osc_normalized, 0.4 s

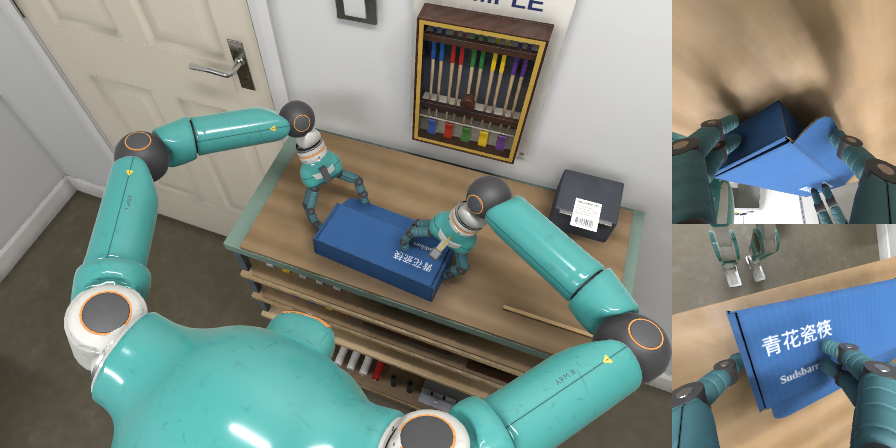R 453 -117 917, -9 36 -93, 26 91 33, 81, tips 0 -51 145, 12 48 147, -12 47 146. L 509 98 902, -20 -41 -89, 76 -64 12, 98, tips 0 58 145, 12 -57 147, -12 -56 147. Base. Camera -71 -234 1855, 48 29 -83, 39 -92 -9

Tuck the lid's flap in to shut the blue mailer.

[-0.004, -0.007, 0.009, 0.049, -0.032, 0.019, -0.04, 0.000, 0.008, 0.000, 0.000, 0.000, 0.000, 0.000, 0.000, 0.000, -0.005, -0.020, -0.065, 0.170, 0.274, -0.079, -0.35, 0.000, 0.000, 0.000, 0.000, 0.000, 0.000, 0.000, 0.000, 0.000, 0.000, 0.000, 0.000]
